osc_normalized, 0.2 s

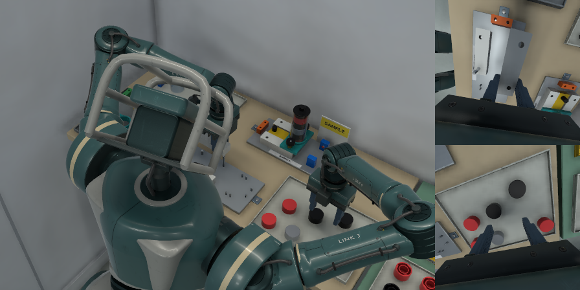R 419 -173 80, -1 0 -100, 3 -100 0, 62. L 399 176 102, 0 1 -100, 100 8 0, 32. Base. Camera -383 -516 1192, 51 46 -72, 68 -74 1

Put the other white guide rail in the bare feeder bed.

[0.000, 0.000, 0.000, 0.000, 0.000, 0.000, -0.13, 0.008, -0.010, -0.039, 0.009, -0.001, 0.025, 0.58, 0.000, 0.000, 0.000]
